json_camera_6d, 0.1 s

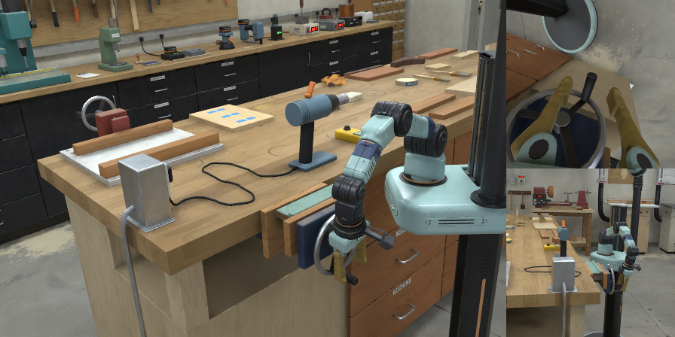R 220 221 1095, 14 79 60, -72 49 -49, 58. Camera 1425, -7 -93 -37
{"arm": {"position": [0.220, 0.221, 1.095], "rotation": [0.677, 0.365, -0.639, -0.723, 0.490, -0.486], "gripper": 0.058}}

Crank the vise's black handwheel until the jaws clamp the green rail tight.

{"arm": {"position": [0.220, 0.215, 1.089], "rotation": [0.676, 0.365, -0.640, -0.724, 0.492, -0.484], "gripper": 0.058}}
